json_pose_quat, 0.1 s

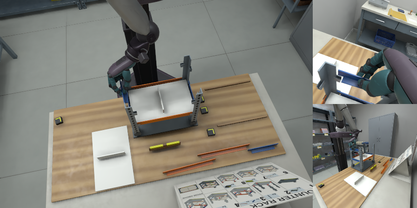R 460 -120 270, 39 -8 -92, -3 -100 8, 0, tips 15 39 124, 24 52 125, 6 53 125, -10 42 55, -22 42 51. Base. Camera 929 -40 992, -47 4 -88, 19 98 -5
{"arm": {"position": [0.460, -0.120, 0.270], "rotation": [0.041, 0.979, -0.009, 0.199], "gripper": 0.000, "thumb": [0.015, 0.039, 0.124], "index": [0.024, 0.052, 0.125], "middle": [0.006, 0.053, 0.125], "ring": [-0.010, 0.042, 0.055], "little": [-0.022, 0.042, 0.051]}, "base": [0.000, 0.000, 0.000]}

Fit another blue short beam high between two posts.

{"arm": {"position": [0.461, -0.118, 0.271], "rotation": [0.039, 0.979, 0.000, 0.199], "thumb": [0.016, 0.046, 0.122], "index": [0.023, 0.048, 0.123], "middle": [0.006, 0.050, 0.123], "ring": [-0.011, 0.043, 0.055]}}
